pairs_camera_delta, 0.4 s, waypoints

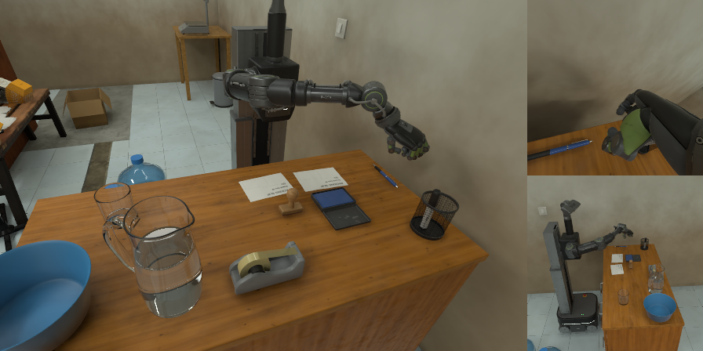R 413 -58 829, 14 74 66, 87 22 -43, 18, tips 19 27 97, 20 74 98, 7 50 71, -12 46 63, -26 44 58. Camera 531, 4 -82 -57

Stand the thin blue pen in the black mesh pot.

position x=+2 y=+33 z=+45 rotation rx=-7.7 ry=-24.5 rz=-6.8 thumb thumb_x=+0 thumb_y=+0 thumb_z=+0 index index_x=+1 index_y=+0 index_z=+0 middle middle_x=+0 middle_y=+0 middle_z=+0 ring ring_x=+0 ring_y=+0 ring_z=+0 little little_x=+0 little_y=+0 little_z=+0
